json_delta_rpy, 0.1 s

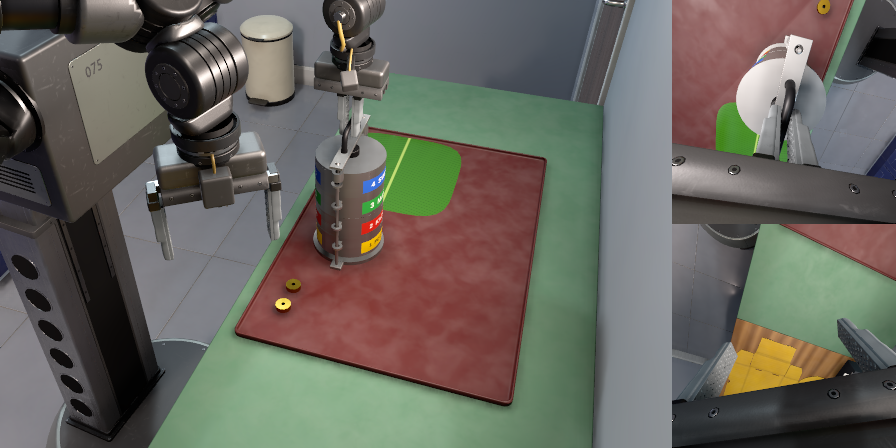R 441 -240 361, 0 0 -100, 76 65 0, 110. L 429 173 270, -2 1 -100, -99 -11 2, 9. Base. Camera 789 -718 867, -30 70 -64, 92 40 1

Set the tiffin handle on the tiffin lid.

{"left": {"position": {"x": 0.2, "y": -0.1, "z": -1.7}, "grip": 0.00}}
